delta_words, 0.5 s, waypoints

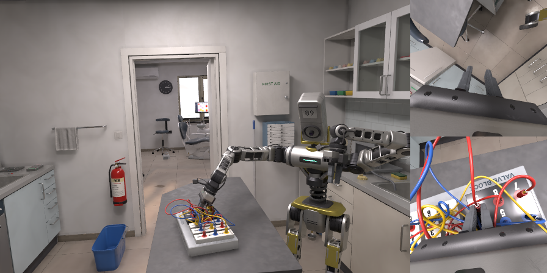R -66 589 1372, -54 83 -11, -17 3 99, 11. L 528 388 1188, -17 97 -19, 89 23 39, 29. Base. Camera 679, -1 15 99, 100 4 0

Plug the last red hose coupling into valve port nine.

R left 1 down 26 near 1 tipaway 3 ccw 1 tipright 1 close 11 L down 1 B500500500
